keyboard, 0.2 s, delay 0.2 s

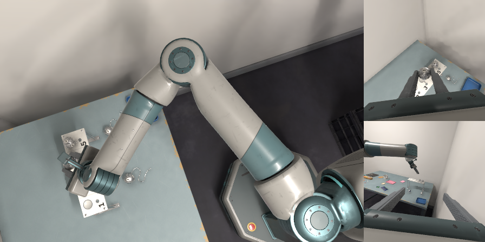R 260 825 621, -81 27 -53, -54 1 84, 128. L -341 1016 92, -57 80 21, 36 0 93, 41. Camera 1349, 0 98 21, 100 0 0

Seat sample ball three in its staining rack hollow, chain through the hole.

L> x7
